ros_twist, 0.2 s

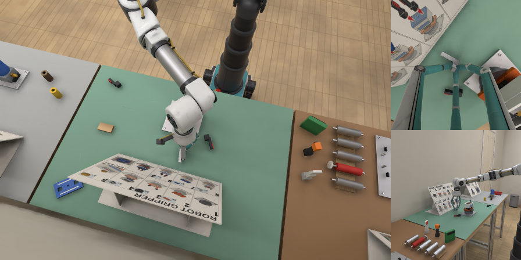R 665 -88 37, 0 0 -100, -97 -22 0, 5, tips 0 -16 199, 5 3 199, -5 3 199. Base. Camera 924 12 875, -38 -9 -92, -29 96 2

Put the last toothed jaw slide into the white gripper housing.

twist: {linear: {x: 0.000, y: 0.001, z: 0.054}, angular: {x: 0.00, y: 0.00, z: 0.00}}
gripper: {position: 0.017}
thumb: {thumb_x: 0.000, thumb_y: 0.000, thumb_z: 0.000}
index: {index_x: 0.000, index_y: 0.000, index_z: 0.000}
middle: {middle_x: 0.000, middle_y: 0.000, middle_z: 0.000}
cmd_vel: {linear: {x: 0.000, y: 0.000}, angular: {z: 0.00}}
